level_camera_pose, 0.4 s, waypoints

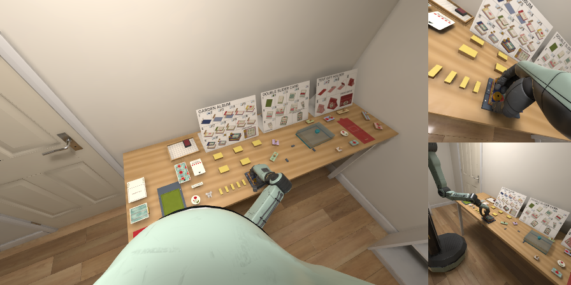R 241 871 409, -1 100 2, -15 -2 99, 31, tips 16 31 148, 32 81 149, 9 82 149, -13 49 74. Base. Head -10 52. Camera 928, 0 79 62, 100 0 0
R560718352499600502485498599031t500500500i500500500m500500500r500500500 B500500500 E500500

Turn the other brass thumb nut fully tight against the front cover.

R560717352499600501448499586030t502501500i498501501m499499501r500499505
